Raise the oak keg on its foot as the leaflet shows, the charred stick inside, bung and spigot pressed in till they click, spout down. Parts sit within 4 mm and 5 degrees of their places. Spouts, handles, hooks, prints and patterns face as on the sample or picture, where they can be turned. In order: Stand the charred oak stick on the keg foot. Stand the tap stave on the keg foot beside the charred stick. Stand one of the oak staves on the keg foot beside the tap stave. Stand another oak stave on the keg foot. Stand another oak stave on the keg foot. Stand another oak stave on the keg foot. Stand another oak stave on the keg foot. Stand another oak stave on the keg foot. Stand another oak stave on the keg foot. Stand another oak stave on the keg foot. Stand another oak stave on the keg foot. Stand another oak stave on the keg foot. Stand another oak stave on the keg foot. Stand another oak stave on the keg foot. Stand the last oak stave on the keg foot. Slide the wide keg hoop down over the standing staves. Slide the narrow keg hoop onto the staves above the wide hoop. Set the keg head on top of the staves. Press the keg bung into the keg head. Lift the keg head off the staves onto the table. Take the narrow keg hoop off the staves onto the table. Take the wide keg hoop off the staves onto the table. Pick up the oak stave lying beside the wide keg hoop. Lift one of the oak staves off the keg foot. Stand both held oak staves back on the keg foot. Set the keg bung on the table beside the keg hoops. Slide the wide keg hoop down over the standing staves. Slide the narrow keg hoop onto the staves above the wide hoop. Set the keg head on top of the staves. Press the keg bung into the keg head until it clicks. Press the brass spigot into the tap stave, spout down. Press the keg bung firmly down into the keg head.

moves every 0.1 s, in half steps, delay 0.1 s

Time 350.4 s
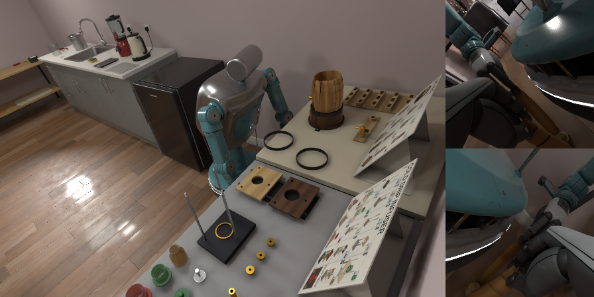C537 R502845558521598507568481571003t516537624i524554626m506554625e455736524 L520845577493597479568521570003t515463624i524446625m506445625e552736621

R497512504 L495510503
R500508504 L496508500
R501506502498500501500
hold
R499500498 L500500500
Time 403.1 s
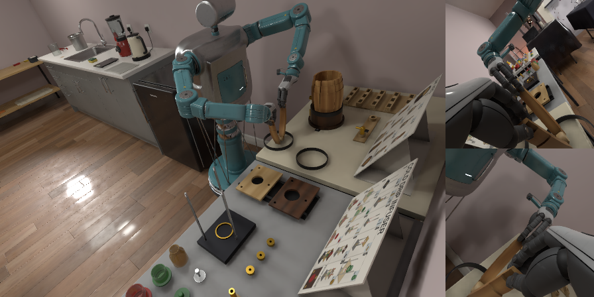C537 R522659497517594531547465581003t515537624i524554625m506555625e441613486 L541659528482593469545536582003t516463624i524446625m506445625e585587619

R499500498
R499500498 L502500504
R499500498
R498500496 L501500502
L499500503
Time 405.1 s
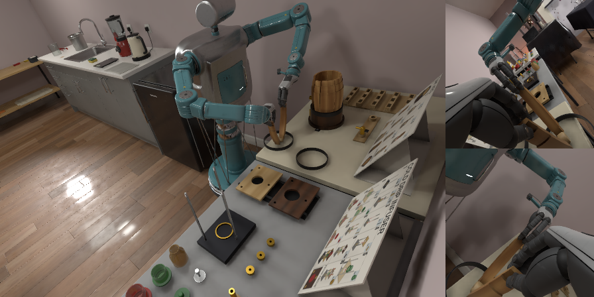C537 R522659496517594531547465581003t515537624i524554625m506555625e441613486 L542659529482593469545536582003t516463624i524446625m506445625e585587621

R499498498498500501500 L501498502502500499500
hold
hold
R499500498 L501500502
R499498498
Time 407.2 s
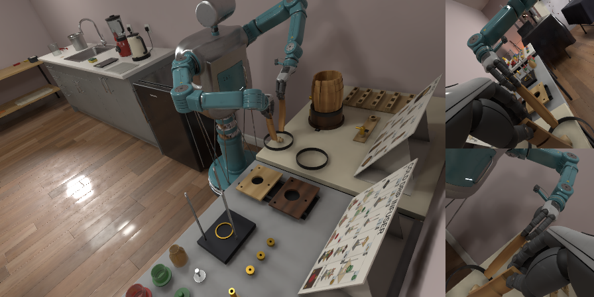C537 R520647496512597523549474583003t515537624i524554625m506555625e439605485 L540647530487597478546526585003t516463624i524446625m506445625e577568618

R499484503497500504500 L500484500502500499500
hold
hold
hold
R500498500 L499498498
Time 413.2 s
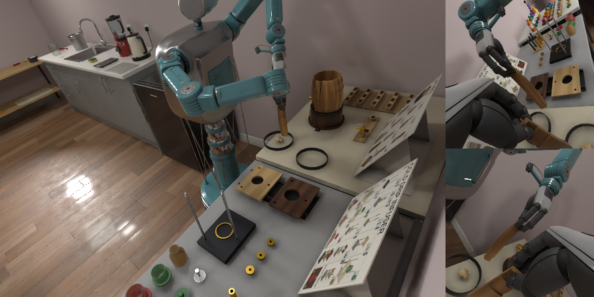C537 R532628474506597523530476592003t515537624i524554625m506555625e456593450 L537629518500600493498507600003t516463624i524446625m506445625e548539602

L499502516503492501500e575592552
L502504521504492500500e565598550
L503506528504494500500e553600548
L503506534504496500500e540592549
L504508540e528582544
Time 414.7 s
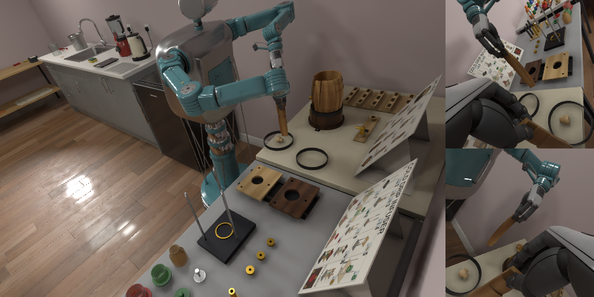C537 R532628474506597523530476592003t515537624i524554625m506555625e456592450 L538632536500600500493500600003t516463624i524446625m506445625e567580627

L502500504
L505500511
L514502524500502500500
L523504538
L532504556500504500500
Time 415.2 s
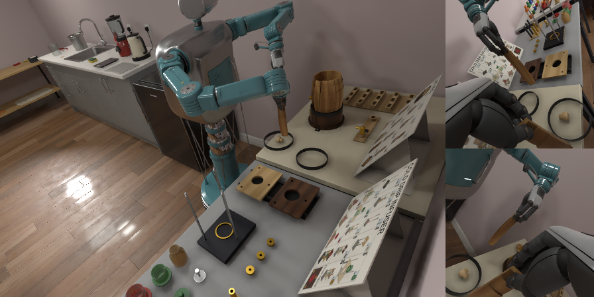C537 R532628474506597523530476592003t515537624i524554625m506555625e456592450 L541633541500600500494500600003t516463624i524446625m506445625e566581633

L539506570500504500500
L546506580500504500500
L547506582500506500500
L547506582500506500500
L547506582500504500500
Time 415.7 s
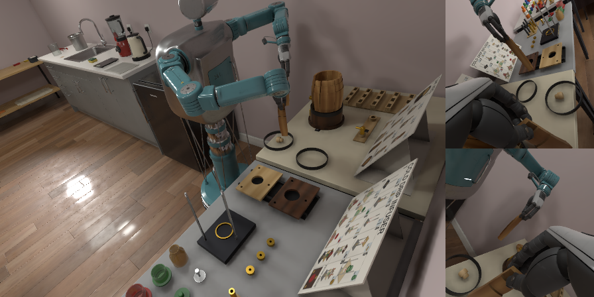C537 R532628474506597523530476592003t515537624i524554625m506555625e456592450 L553634561500600499498501600003t516463624i524446625m506445625e558584657

L542506575502504499500
L536506563502504499500
L528504547502504499500
L519502529
L510500515
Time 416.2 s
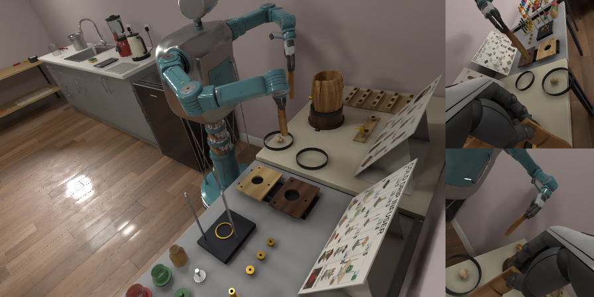C537 R532628474506597523530476592003t515537624i524554625m506555625e456592450 L561635576500600500501500600003t516463624i524446625m506445625e549585670

L504500507
hold
Lt508451467i492529481m498527481
hold
R501498502
R511490513504500498500
R528474529511502495500e517488507
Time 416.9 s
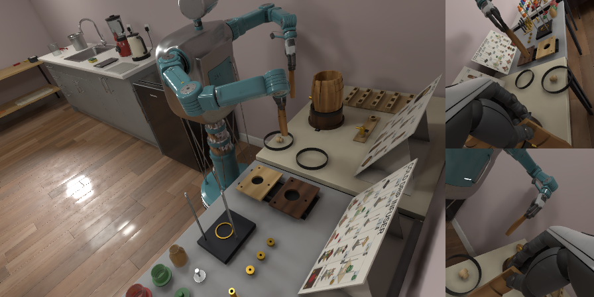C537 R532628474506597523530476592003t515537624i524554625m506555625e457592450 L562635577500600500501500600003t515463624i524446625m506445625e548585671

R545452547517504489500e525476510
R559430560522510485500e525468510
R566412566529518481500e521464507
R563402560532524480500e508462503
R555404548530530476500e488462495
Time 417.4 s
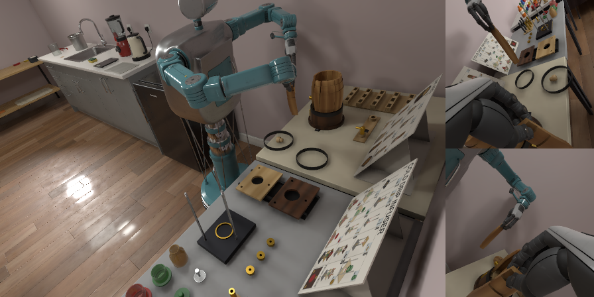C537 R547610489521589540534455583003t515537624i524554625m506555625e462584452 L562636577500600500501500600003t515463624i524446625m506445625e548585671

R548410534530534474500e475466490
R542418522529536472500e470472488
R538428513526538471500e470478488
R535440503523540471500e470486488
R531452496521540470500e477504489
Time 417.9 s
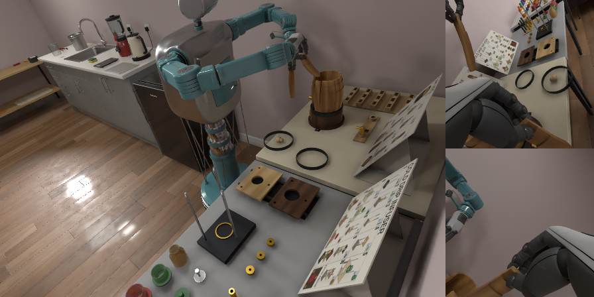C537 R560588497554569548542428556003t515537624i524554625m506555625e455577450 L562635577500600500501500600003t515463624i524446625m506445625e548585671

R527466491517536471500e479524490
R522480489513530476500e492544493
R516490492510524479500e496552496
R512500492505518484500
R506500495504514489500
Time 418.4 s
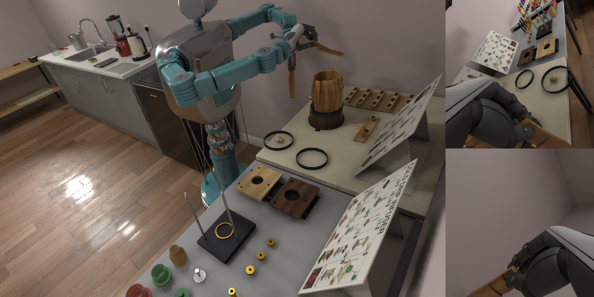C537 R567580494579549537537414534003t515537624i524554625m506555625e453586448 L562636577500600500501500600003t515463624i524446625m506445625e548585671

R503502496503508492500
R502500499502504495500
hold
hold
hold
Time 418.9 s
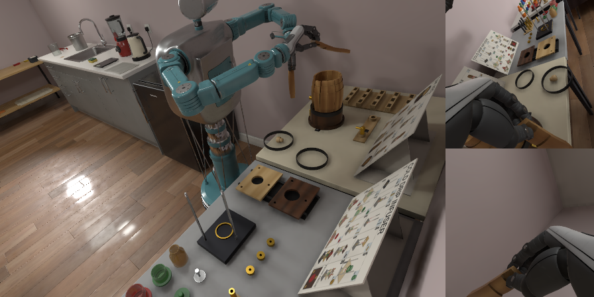C537 R568580493583544533535412531003t515537624i524554625m506555625e453591448 L562635577500600500501500600003t515463624i524446625m506445625e548585671

hold
R502502499499502503500
R504504498497506508500
R504508496495512513500
R504512494494516519500
R502520495492518524500e496446500
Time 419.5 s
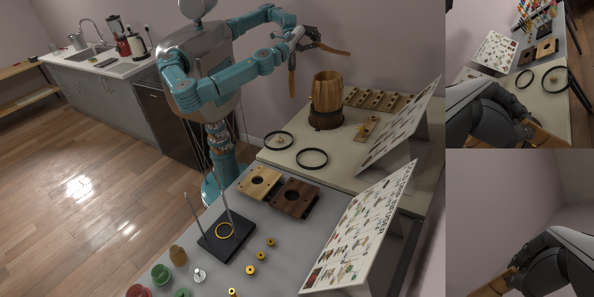C537 R569582492582551527543415531003t515537624i524554625m506555625e452584448 L562635577500600500501500600003t515463624i524446625m506445625e548585671

R500528496492520529500e499452503
R495542498493522535500e502466504
R488552499493522539500e506488504
R479562506493518544500e513510505
R466570512494516547500e515526504
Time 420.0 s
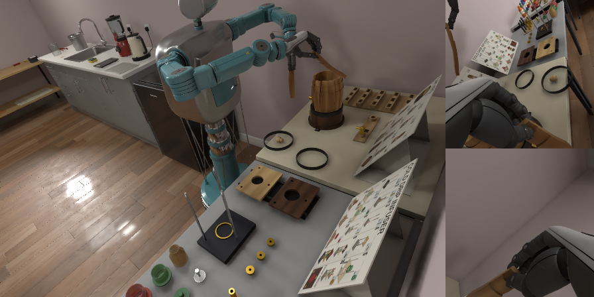C537 R567594491566575508571435525003t515537624i524554625m506555625e453579449 L562635577500600500501500600003t515463624i524446625m506445625e548585671

R455576518495512549500e515532504
R440584523496508551500e510532502
R418590527498502555500e503532501
R395594532496494555500e489532496
R385584530495484549500e479528493
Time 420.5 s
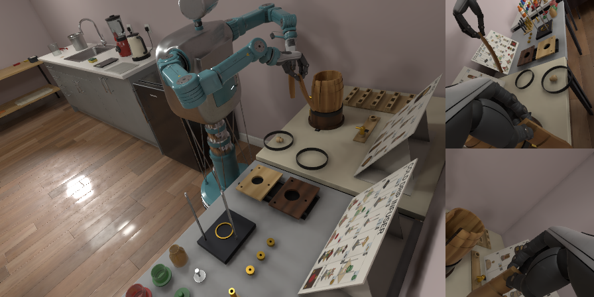C537 R549616497525597502595475521003t515537624i524554625m506555625e454587449 L562635577500600500501500600003t515463624i524446625m506445625e548585671

R396562525494482538500e476520492
R425538515497486526500e482512495
R462516508498492514500
R487506502
hold
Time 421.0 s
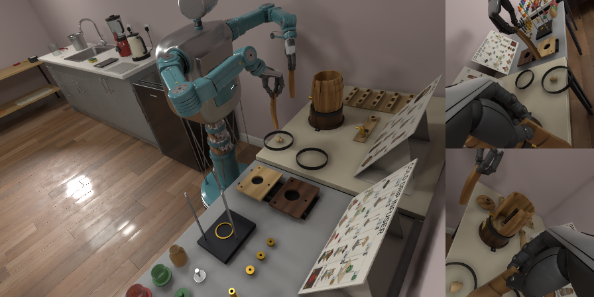C537 R528628501500600500594500533003t515537624i524554625m506555625e450590447 L562635577500600500501500600003t515463624i524446625m506445625e548585671

hold
hold
R507500505
R513500513500502500500
R525502523500504500500
R535502534500504500500
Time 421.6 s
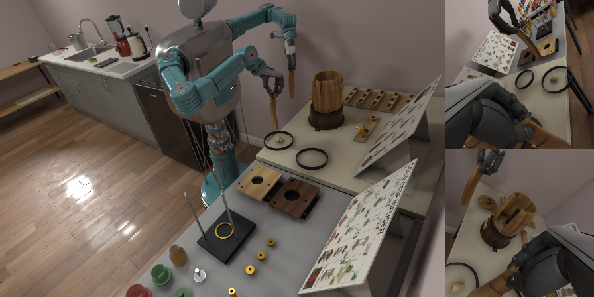C537 R531629504499600500595501532003t515537624i524554625m506555625e454590449 L562635577500600500501500600003t515463624i524446625m506445625e548585671

R550504547502506499500
R560504557502508499500
R565506564499508498500
R567506563499508498500
R568506565500508500500e573496558
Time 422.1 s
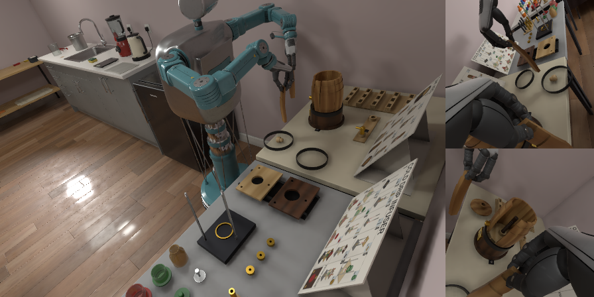C537 R545630517499600500596501526003t515537624i524554625m506555625e473592460 L562635577500600500501500600003t515463624i524446625m506445625e548585671

R565504564500508500500e569494562
R564504562501508497500e561496564
R562504557501508497500
R557502548
R554502538499504498500
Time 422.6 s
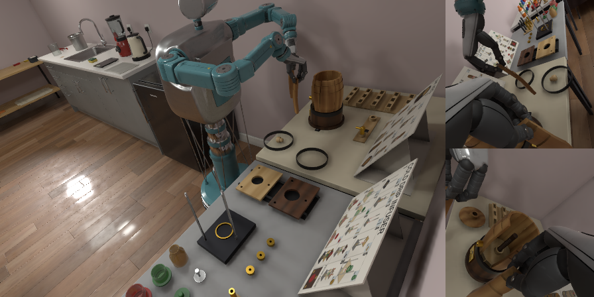C537 R562631533499600501598501519003t515537624i524554625m506555625e489590477 L562635577500600500501500600003t515463624i524446625m506445625e548585671

R550500529
R545500523
R543500519e521484539
R544500516e520476539
R540498514e517482539
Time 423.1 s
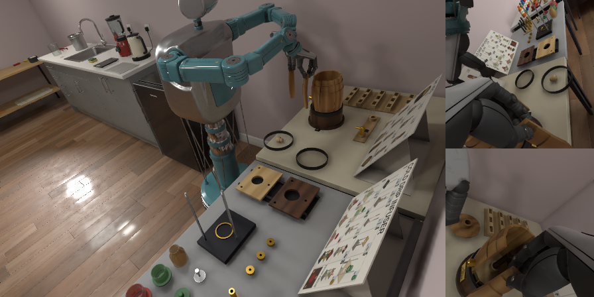C537 R574632540499600500598500518003t515537624i524554625m506555625e496588489 L562636577500600500501500600003t515463624i524446625m506445625e548585671

R533498513
R522500509
R514500506
hold
hold
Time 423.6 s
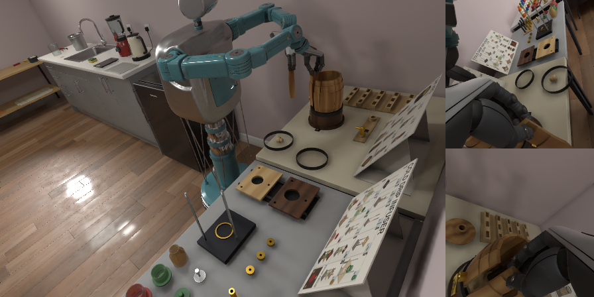C537 R581631543500600500598500518003t515537624i524554625m506555625e498587495 L562636577500600500501500600003t515463624i524446625m506445625e548585671

hold
R503504492
R506508486
R508514485
R507518488
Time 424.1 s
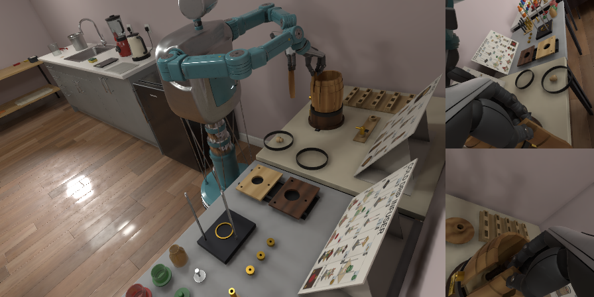C537 R582633540500600500598500518003t515537624i524554625m506555625e498588495 L562635577500600500501500600003t515463624i524446625m506445625e548585671

R504516494
R501510497499500503500
R502504499500500504500
R501504502500500504500
R500508500499500503500
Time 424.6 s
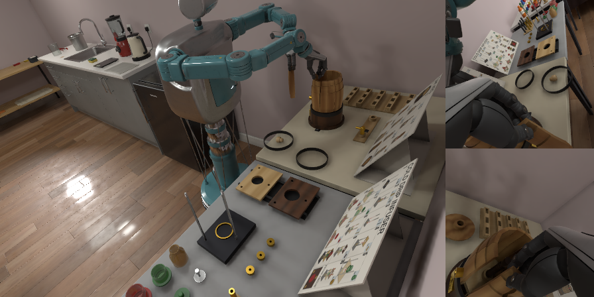C537 R583636540497600500598502518003t515537624i524554625m506555625e498589496 L562635577500600500501500600003t515463624i524446625m506445625e548585671

R500512500 Li492530480m498526481
R500514500499500498500
R498516501501500497500
R497516499501500497500
R497514499501500497500
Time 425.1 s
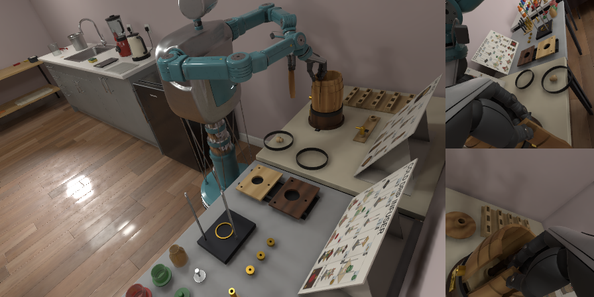C537 R582640540499600500598501518003t515537624i524554625m506555625e498592495 L562635577500600500501500600003t515463624i524446625m506445625e548585671

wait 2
R500500500
hold
Rt507539479i493473484m498481488
Rt502514495i498490496m499493497
Rt500499500i500501500m500501500
Rt500499500
Rt500499500i499502500m500502500
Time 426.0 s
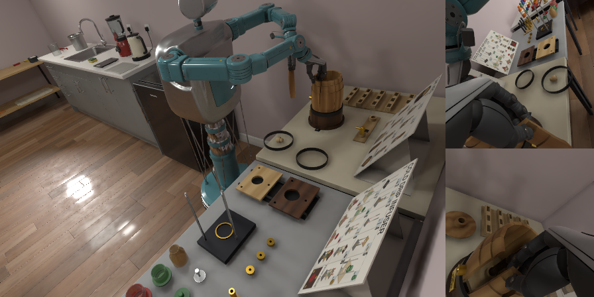C537 R582641540499600500598501518006t515534624i524555626m506556625e498592495 L562635577500600500501500600003t515463624i524446625m506445625e548585671

Rt500499499i500502499m500502499
Rt500496499i500506499m500505499
Rt500493500i500510500m500509500
Rt500494501i500508501m500507501
Rt500497501
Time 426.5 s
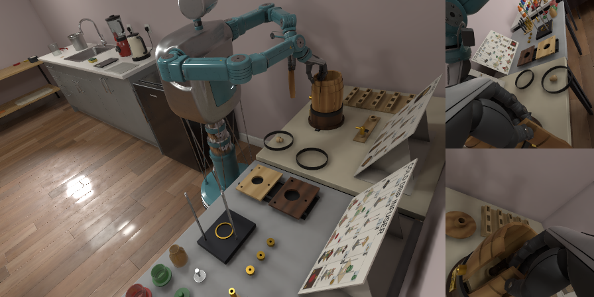C537 R582641540499600500598501518019t515529624i524563625m506563625e498592495 L562635577500600500501500600003t515463624i524446625m506445625e548585671

Rm500501500
R500498500t500501500
Ri500499500
R500498500
R500496500
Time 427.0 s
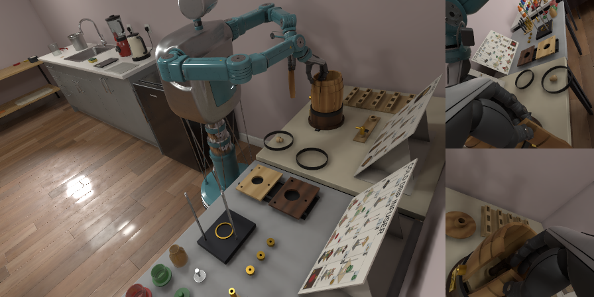C537 R582640540499600500598501518023t515528624i524566626m506565625e498592495 L562635577500600500501500600003t515463624i524446625m506445625e548585671

R500488500
R500478500
R500460500
R500448500
R500454500e499470498
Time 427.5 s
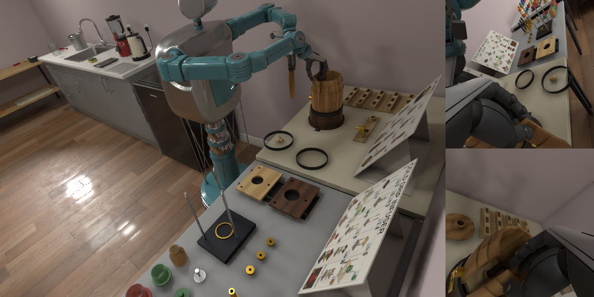C537 R582634540499600500598501518022t515528624i524565626m506565625e498588495 L562635577500600500501500600003t515463624i524446625m506445625e548585671

R500468500
R500484500
hold
hold
hold
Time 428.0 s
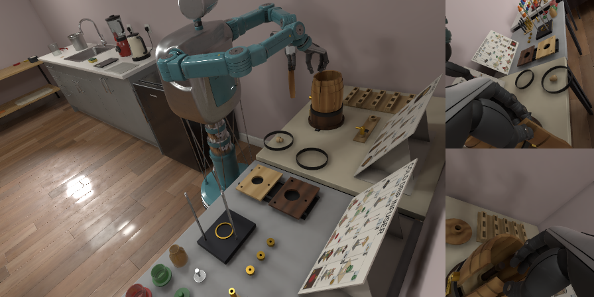C537 R582628540499600500598501518022t515528624i524565626m506565625e498585495 L562635577500600500501500600003t515463624i524446625m506445625e548585671

hold
Rt500496501i500506501m500497498
Rt500484502i498519502m499485486
Rt500470501i497532500m499477467
Rt500465498i494533497m500481459
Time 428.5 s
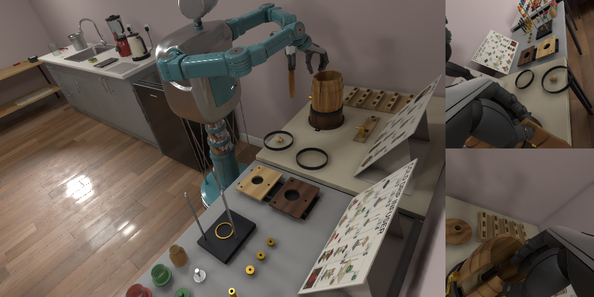C537 R582628540499600500598501518032t515520626i523577628m506556617e498585495 L562635577500600500501500600003t515463624i524446625m506445625e548585671

Rt500473497i494523496m501492467
Ri494511497m501501481
Rm500502491
Rm500501496
hold
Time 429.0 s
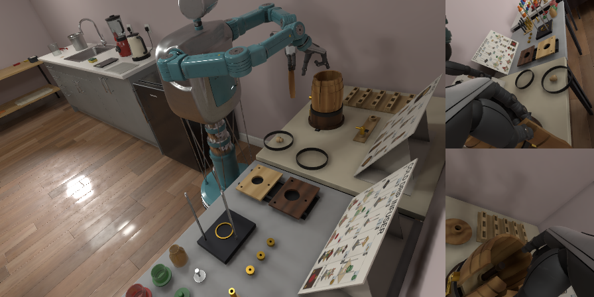C537 R582628540499600500598501518072t515488623i515606624m506544575e498585495 L562635577500600500501500600003t515463624i524446625m506445625e548585671

R496500497497498499500t500510502i500497501
R482500491492492497500t500515502i500491502
R462500481484484495500t500517501i500489501
R432500471473470491500t500512500i500488500
R407502461465458488500t500511500i500489500
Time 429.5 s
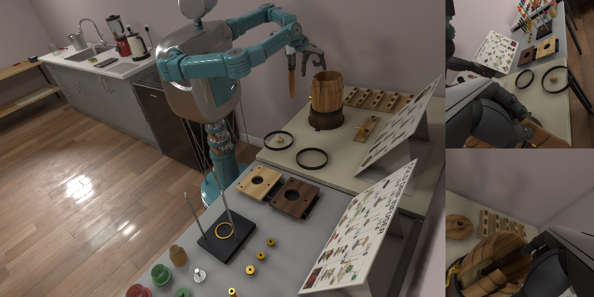C537 R577628537503600492596499526051t515503625i515595626m506544575e494584486 L562636577500600500501500600003t515463624i524446625m506445625e548585671

R393502455461454484500t500508500i500487500e442480406
R388504450459452480500t500507500i500497501e431478407
R388506450462452477500t501522497i501483499m500500498e419482408
R394512452465454475500t500502500i500497500m500500499e414496417
R405524458471458477500t500499500i500497499
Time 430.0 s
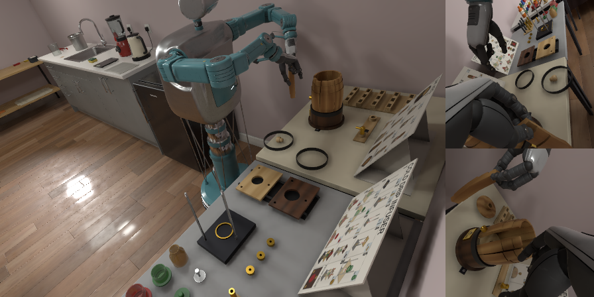C537 R550629523531588465577499564025t516521624i516578626m506544574e475581462 L562635577500600500501500600003t515463624i524446625m506445625e548585671

R421542463477466480500i499502500m500500501
R442562473486476485500
R460580482490484489500
R477594489495490494500
R486604494496492496500
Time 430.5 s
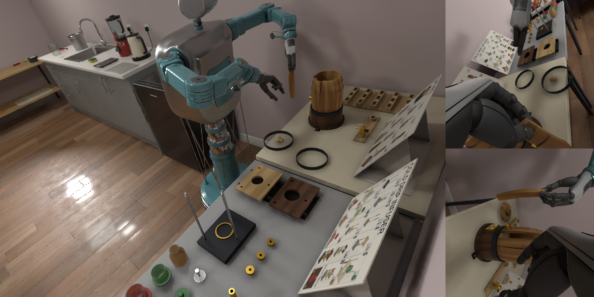C537 R534643516553575462559500581031t515515624i515578625m506544574e460595452 L562635577500600500501500600003t515463624i524446625m506445625e548585671

R488608495496494496500e479572504
R488606495498494496500
R488604493498496496500
R488600493498496496500
R488590495498496496500
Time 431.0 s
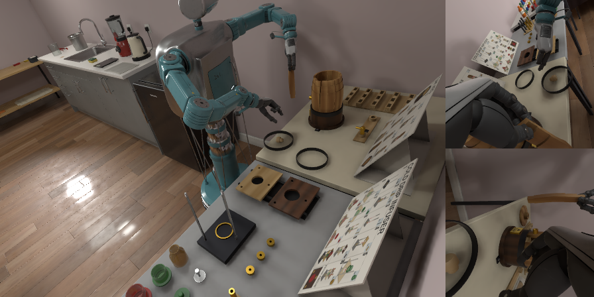C537 R531671514558572462555500584031t515515624i515578625m506544574e453614454 L562635577500600500501500600003t515463624i524446625m506445625e548585671

R491572495498496496500e482542513
R493548499
R496528500499498498500
R500512500
hold
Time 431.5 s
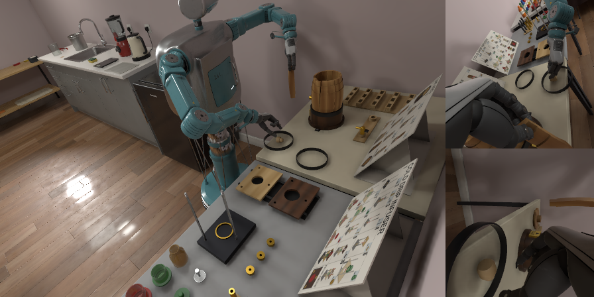C537 R529686514561571463552500585031t515515624i515578625m506544574e450621457 L562635577500600500501500600003t515463624i524446625m506445625e548585671

R500500500
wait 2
L501500497500496500500
L501500493500492500500
L501498488500484500500
L501496484500478500500e507494492
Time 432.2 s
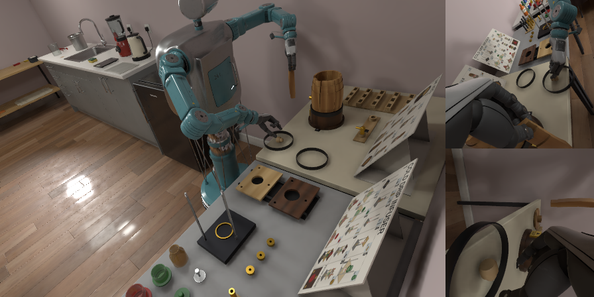C537 R529686514561571463552500585031t515515624i515578625m506544574e450621457 L562636576500600500497500600003t515463624i524446625m506445625e549585670

L503496479500470500500e512488488
L502496477500464500500
L503496474500462500500
L503496474500462500500
L503496474500462500500
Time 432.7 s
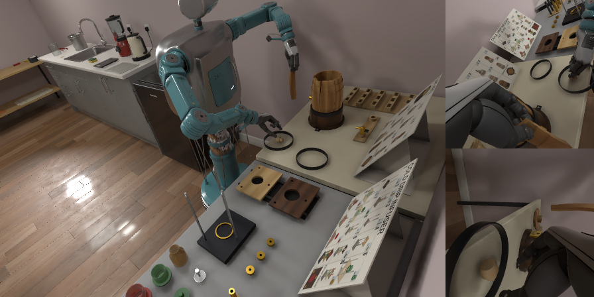C537 R529686513561571463552500585031t515515624i515578625m506544574e450621457 L562635570500600501468499595003t515463624i524446625m506445625e553583665

L503496474500460500500
L503496474500460500500
L503496474500460500500
L503496474501462502500
L503496474501462502500
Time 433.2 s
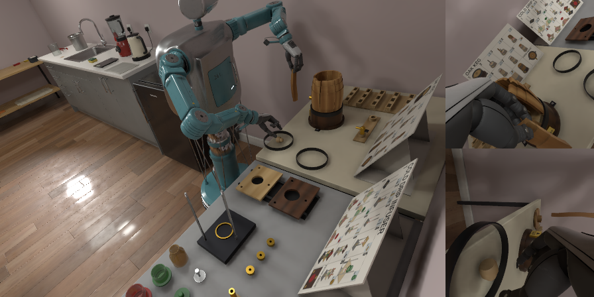C537 R529686513561571463552500585031t515515624i515578625m506544574e450621457 L563634563500600501436499577003t515463624i524446625m506445625e560582653

L503496474500460500500
L502494472500460500500
L502496472500462500500e519488435
L503496474500462500500
L504496476500462500500
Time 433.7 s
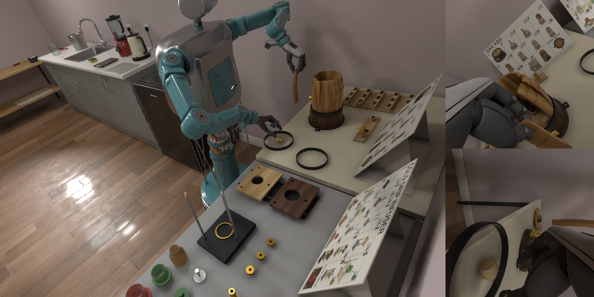C537 R530686513561571463552500585031t515515624i515578625m506544574e450621457 L564633556499600501413498550003t515463624i524446625m506445625e565580637

L506496477500466500500
L513496478500472500500
L522498480500478500500
L531500482500486500500
L537500484500494500500
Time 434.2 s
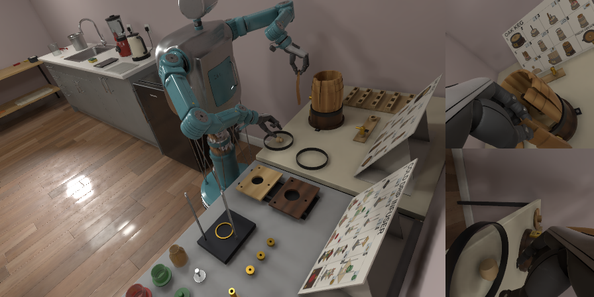C537 R529686513561571463552500585031t515515624i515578625m506544574e450621457 L567632550498600500403498525003t515463624i524446625m506445625e567580626

L537500489500498500500
L532500493
L524500495e499492498
L513500496e500494500
L505498497
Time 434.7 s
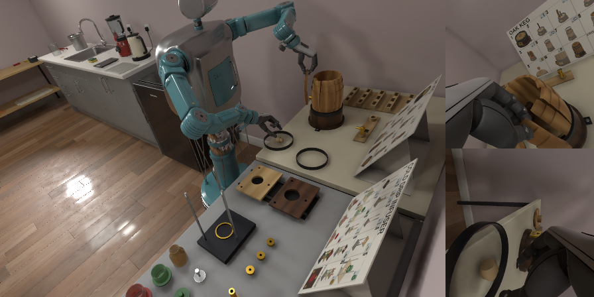C537 R530686514561571463552500585031t515515624i515578625m506544574e450621457 L576632548498600500403498523003t515463624i524446625m506445625e567580626

L502498499
hold
hold
L506502499t509450466m498526483
L516504496
